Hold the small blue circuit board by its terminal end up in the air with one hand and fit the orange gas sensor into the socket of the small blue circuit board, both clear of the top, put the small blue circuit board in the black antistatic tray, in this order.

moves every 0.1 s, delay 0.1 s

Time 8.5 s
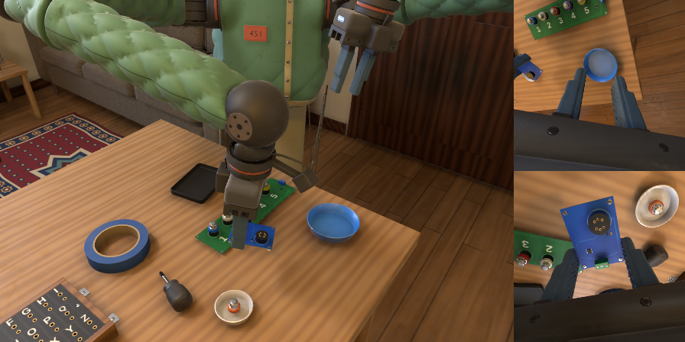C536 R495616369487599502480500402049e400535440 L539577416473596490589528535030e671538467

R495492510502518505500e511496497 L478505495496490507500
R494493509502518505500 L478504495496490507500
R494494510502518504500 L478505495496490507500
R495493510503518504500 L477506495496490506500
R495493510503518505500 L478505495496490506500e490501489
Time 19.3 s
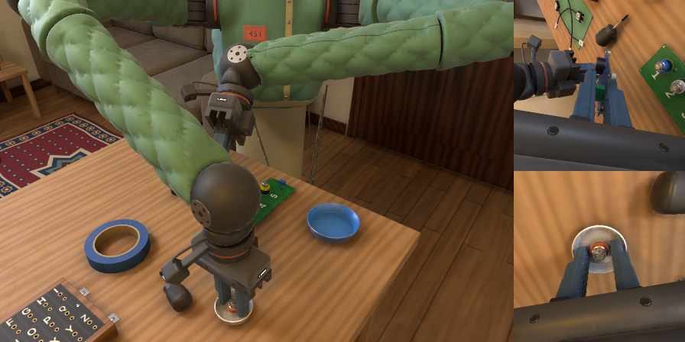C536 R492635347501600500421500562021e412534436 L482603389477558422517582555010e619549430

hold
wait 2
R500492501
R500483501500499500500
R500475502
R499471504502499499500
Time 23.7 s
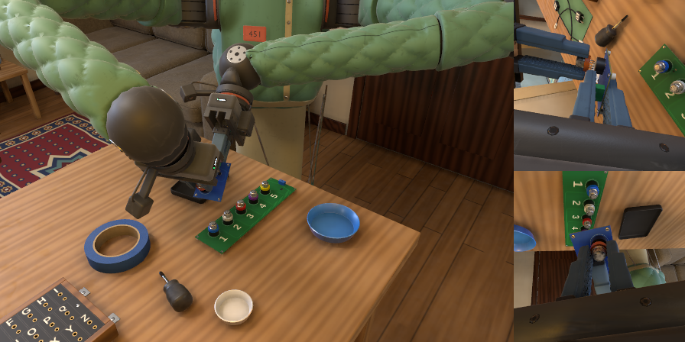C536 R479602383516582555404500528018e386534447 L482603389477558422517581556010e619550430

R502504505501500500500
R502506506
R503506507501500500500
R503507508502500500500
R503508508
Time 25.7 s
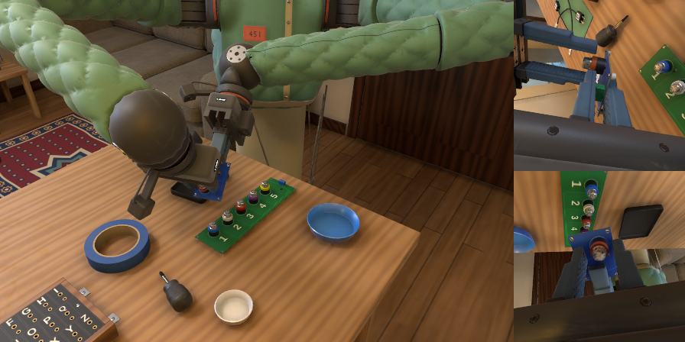C536 R479604384516582555404500529041e386535447 L482603389477558422517582555010e619550430

R509489514e505497498
R511489517e504496499
R509495516501500500500e503501498
R506501513
R503502507
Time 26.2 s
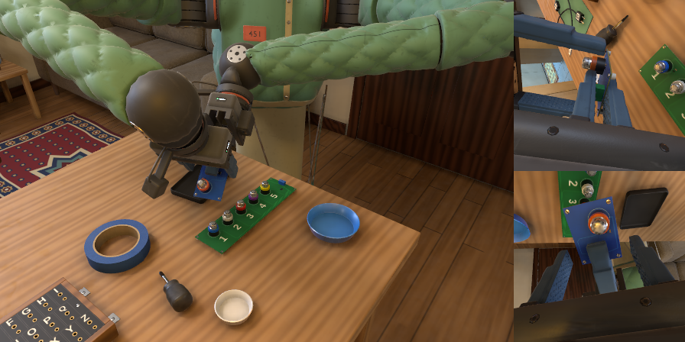C536 R483600391516581556404500529066e385532449 L482603389477558422517582555010e619549430

R502501504
hold
R501499502
R501499501500500500460
R501499501500500500460
R501498501500500500460
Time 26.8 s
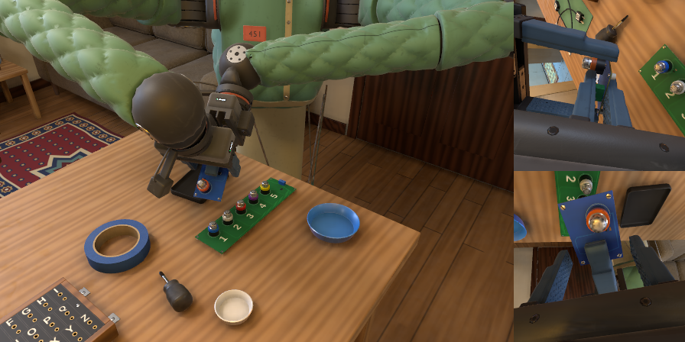C536 R484602393516581556404500529066e384532449 L482603389477558422517582555010e619550430

R501498501500500500460
R501498501499500500490
R501498501499500500490
R501498501500500500490
hold
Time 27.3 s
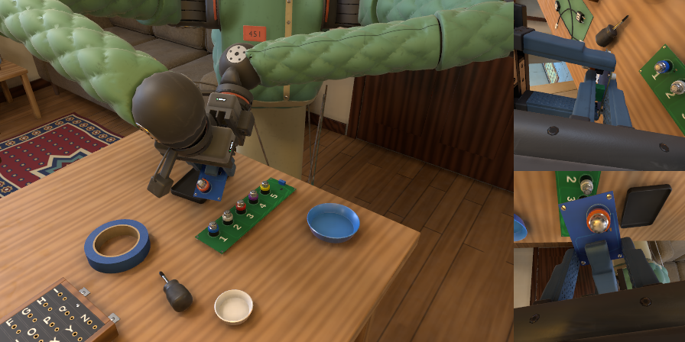C536 R484602393517581556404500529049e384532449 L482603389477558422517582555010e619549430

hold
hold
hold
L501499502500500500520
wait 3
L502495505
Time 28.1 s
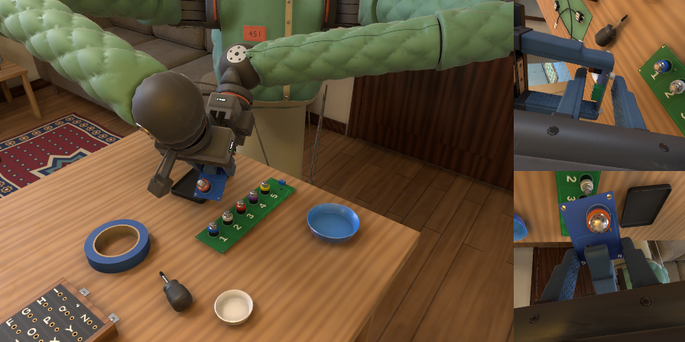C536 R484601393517581556404500529049e384532449 L482603389477558422517582555030e619549430

L504489513
L507483521
L509479528e508489505
R500499505499500500500 L515476531502503500500e518487510
R498501510496501501500 L523475530505507499500e533488517
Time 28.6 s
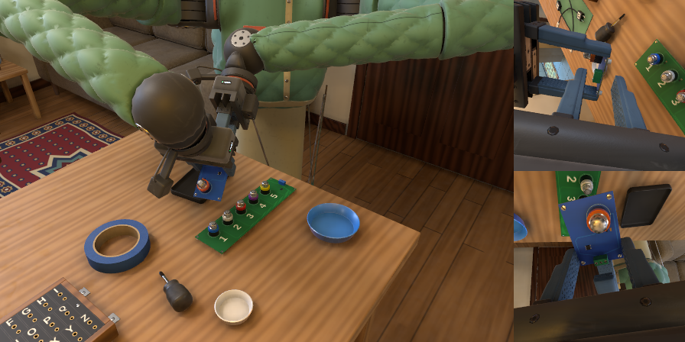C536 R484601393517581556404500529049e384533449 L485597397476558422517582555030e621545432

R497503516493502502500 L529478525507511497500e544490523
R496505523491503503500 L532484517509514496500e548494527
R493508529489504504500 L532488511510515495500
R491509534487504505500 L530490507510515495500
R490510537486504506500 L530491507510515494500
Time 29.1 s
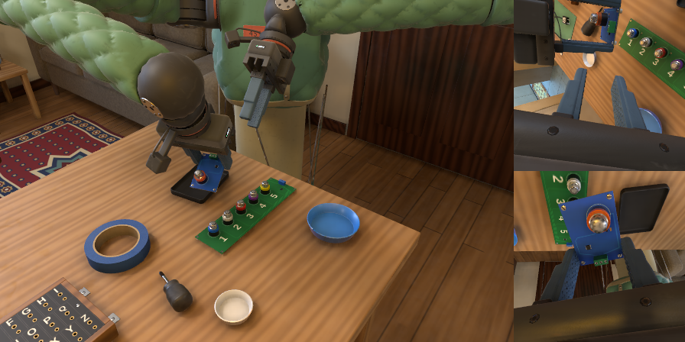C536 R481605403515589543406500533049e375528456 L500587409465569437534572560030e644538444

R490510539485505506500 L531490507510515494500
R490512539485505506500e485485521 L529491507509515494500
R490518539485505507500 L528491507508514493500
R491523535486504506500 L527492506507513493500
R493528527490503505500 L523493505506511494500e512502511
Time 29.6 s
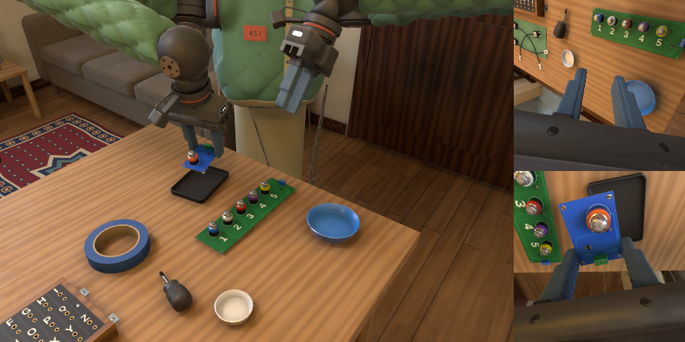C536 R476613424507599515409500542049e365520470 L516583412460583460559556558030e661538458

R495529519493502504500 L517495505505509495500e507500507
R496526513495501503500 L513496504504507496500
R497519509497501501500 L508497502502504497500
R499513506 L503497502
R499507504
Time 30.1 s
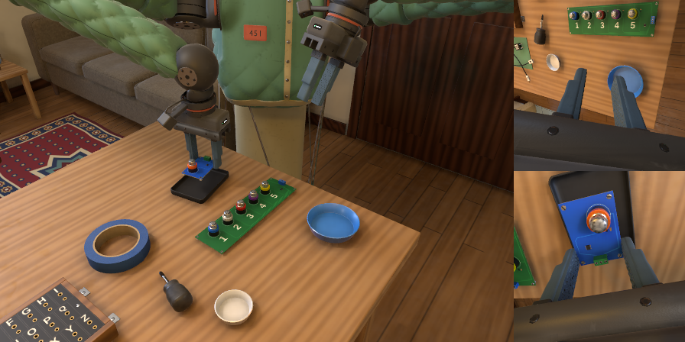C536 R473627434501600502411500545049e364520470 L525581414462589473571547552030e667538463

R499502502499500501500
hold
hold
hold
hold
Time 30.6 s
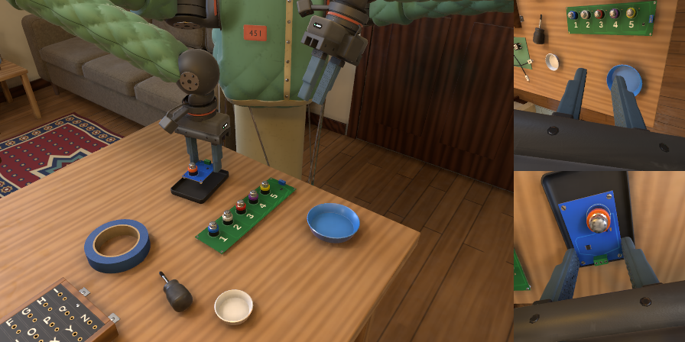C536 R473629434500600501411500545049e364521469 L525580414462589473572546552030e667538463

hold
R499499500 L499499501
hold
R499499501
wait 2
R500505501500501500500
R500511501e499517492
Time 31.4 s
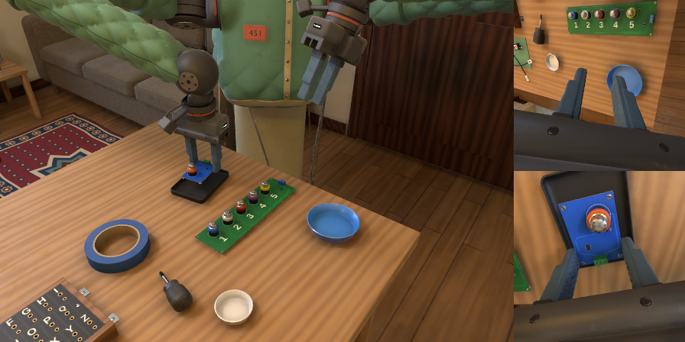C536 R473630434500600501411500545049e364521469 L525580414462589473572546552030e667538463

R500513500e496525491
R499512500500501499500e496523493 L499498500
R499508501e499513495
R500504501e503507495
Re503504496
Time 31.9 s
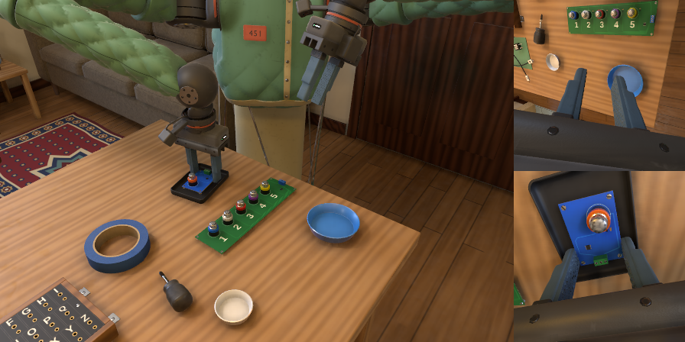C536 R472636434501600501412500547049e362529467 L525580414462589473572546552030e666538463

hold
L500499501
hold
R500499501500500500510
R500499501500500500506
hold
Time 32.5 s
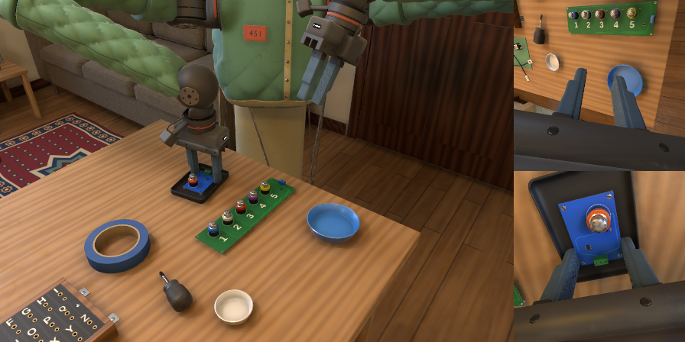C536 R473637434501600501411500547049e362529467 L525580414462589473572546552030e666538463

hold
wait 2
R500497501
R500490501
R500482501
R500473501
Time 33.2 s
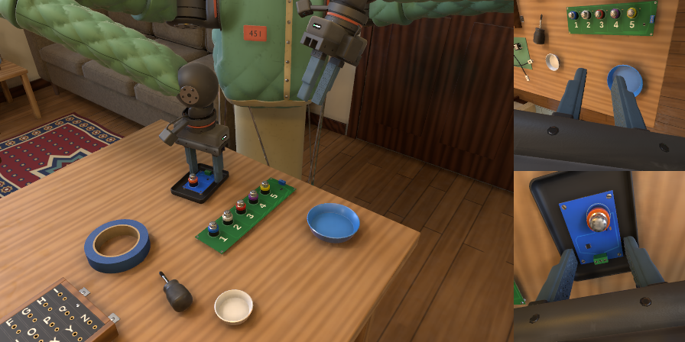C536 R473635434501600501411500547055e362529467 L525580414462589473572546552030e666538463

R500467501
R500462501e499485509
R499463501e499485509
R500468501e500489507
R500477501
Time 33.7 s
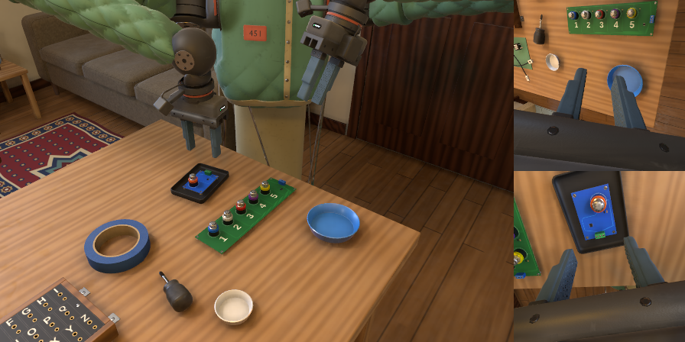C536 R473617434501600501411500546055e360521474 L525580414462589473572546552030e666538463

R500487501
hold
R500499501
hold
hold
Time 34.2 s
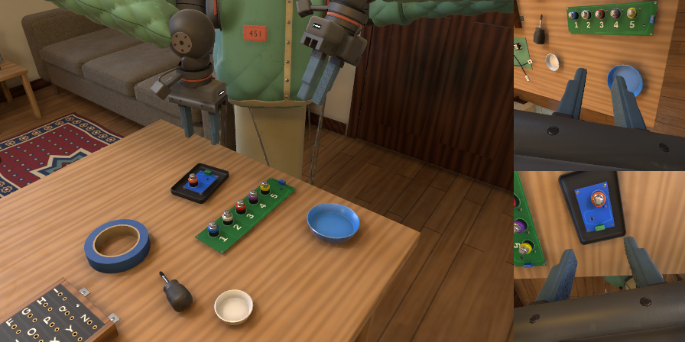C536 R473611434501600501411500547055e359519476 L525580414462589473572546552030e666538463

hold
hold
hold
hold
hold
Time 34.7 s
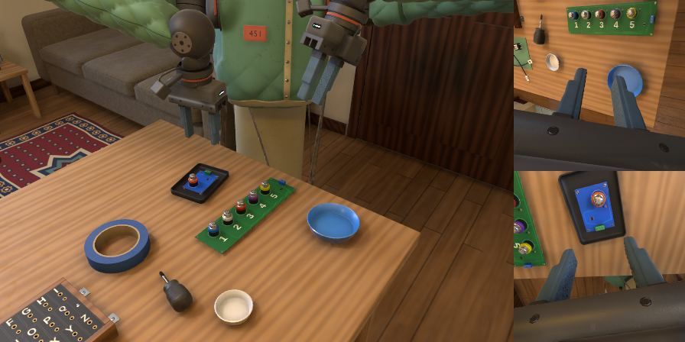C536 R473612434501600501411500547055e359519476 L525580414462589473572546552030e666538463

done
